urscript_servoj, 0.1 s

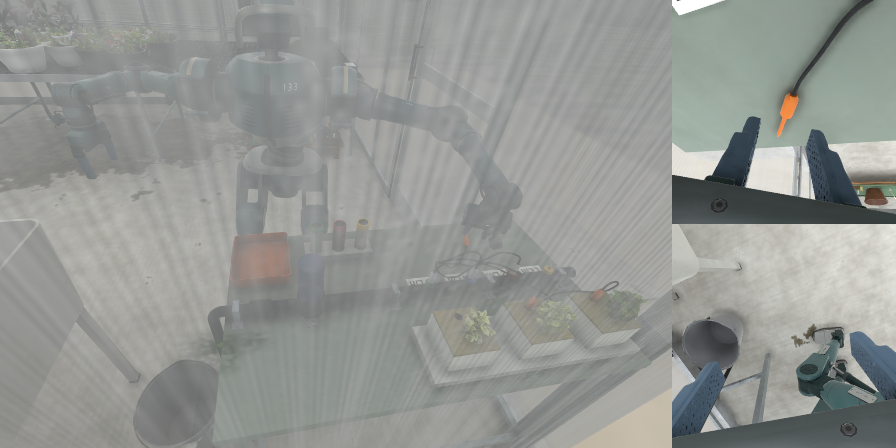R joints 97 129 -91 126 -91 96 -93, 170 -519 129, 0 0 -100, -100 0 0, 110. L joints 81 73 -92 66 -100 104 -26, 357 608 71, -44 15 -89, -32 -95 0, 41. Torso joints 354. Base. Camera 1039 164 644, -77 4 -63, 1 100 6
servoj([1.6996, 2.2476, -1.5962, 2.1940, -1.5921, 1.6794, -1.6234]) # right
rq_move(0) # right
servoj([1.4139, 1.2745, -1.6083, 1.1463, -1.7456, 1.8117, -0.4600]) # left
rq_move(159) # left
set_torso([0.354])
set_base([0.000, 0.000, 0.0000])

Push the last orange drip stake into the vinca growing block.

servoj([1.3979, 1.2658, -1.6187, 1.1448, -1.7459, 1.8164, -0.4538]) # left
